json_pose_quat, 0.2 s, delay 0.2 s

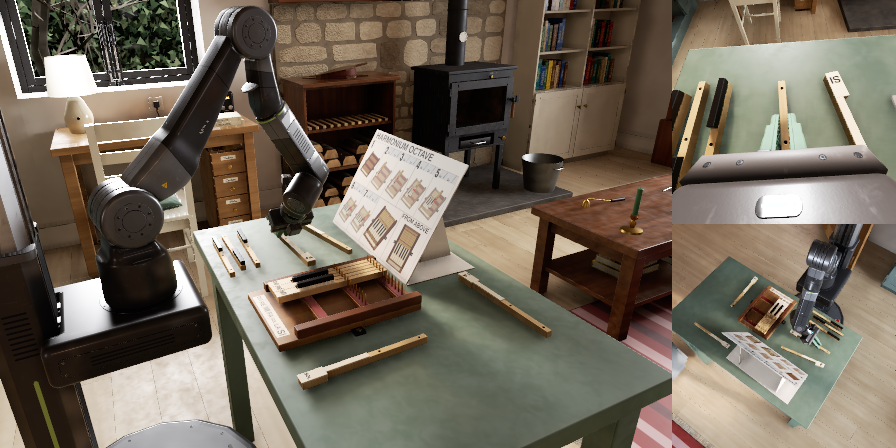R 453 193 25, 0 70 -71, 100 0 0, 11. Base. Camera 14 -1006 581, 42 82 -39, 89 -46 -3
{"arm": {"position": [0.453, 0.193, 0.025], "rotation": [0.269, -0.654, -0.653, -0.271], "gripper": 0.011}, "base": [0.000, 0.000, 0.000]}

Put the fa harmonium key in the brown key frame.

{"arm": {"position": [0.456, 0.189, 0.037], "rotation": [0.264, -0.656, -0.652, -0.274], "gripper": 0.000}}
